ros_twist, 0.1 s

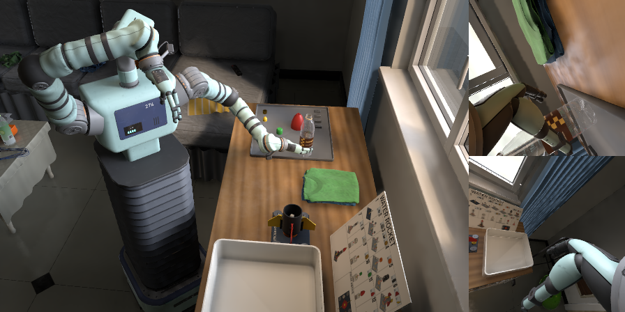R 405 -10 644, 0 0 -100, 100 0 0, 81, tips 13 -10 103, 18 89 104, 3 90 105. L 210 676 84, -40 81 -43, -90 -44 1, 81, tips 13 10 103, 17 -89 104, 3 -89 106. Base. Camera 1295 -353 1242, -66 40 -63, 54 84 -2

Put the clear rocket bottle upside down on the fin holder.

right_twist: {linear: {x: 0.000, y: 0.000, z: 0.000}, angular: {x: 0.00, y: 0.00, z: 0.00}}
right_gripper: {position: 0.081}
right_thumb: {thumb_x: 0.000, thumb_y: 0.000, thumb_z: 0.000}
right_index: {index_x: 0.000, index_y: 0.000, index_z: 0.000}
right_middle: {middle_x: 0.000, middle_y: 0.000, middle_z: 0.000}
left_twist: {linear: {x: -0.036, y: 0.077, z: 0.000}, angular: {x: 0.00, y: 0.00, z: 0.00}}
left_gripper: {position: 0.081}
left_thumb: {thumb_x: 0.000, thumb_y: 0.000, thumb_z: 0.000}
left_index: {index_x: 0.000, index_y: 0.000, index_z: 0.000}
left_middle: {middle_x: 0.000, middle_y: 0.000, middle_z: 0.000}
cmd_vel: {linear: {x: 0.000, y: 0.000}, angular: {z: 0.00}}
